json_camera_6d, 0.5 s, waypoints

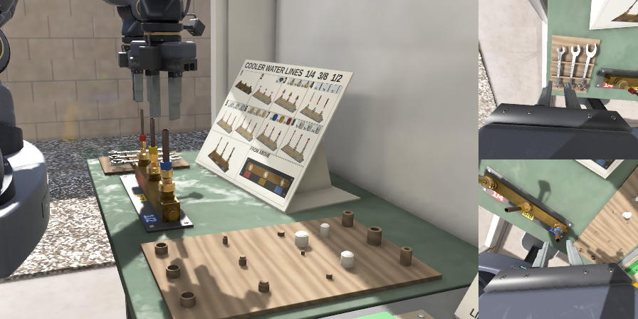R -131 -85 896, -1 97 26, 85 14 -50, 33. L -265 -165 1328, -1 97 25, 34 24 -91, 24. Base. Camera 1131, 1 -97 -26
{"right": {"position": [-0.131, -0.085, 0.896], "rotation": [0.519, -0.214, 0.827, 0.855, 0.141, -0.500], "gripper": 0.033}, "left": {"position": [-0.265, -0.165, 1.328], "rotation": [0.939, -0.074, 0.336, 0.344, 0.241, -0.907], "gripper": 0.024}, "base": [0.000, 0.000, 0.000]}

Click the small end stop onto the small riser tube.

{"right": {"position": [-0.043, -0.058, 0.874], "rotation": [0.492, -0.216, 0.844, 0.871, 0.131, -0.474], "gripper": 0.027}, "left": {"position": [-0.264, -0.165, 1.327], "rotation": [0.944, -0.075, 0.323, 0.331, 0.247, -0.911], "gripper": 0.024}, "base": [0.000, 0.000, 0.000]}
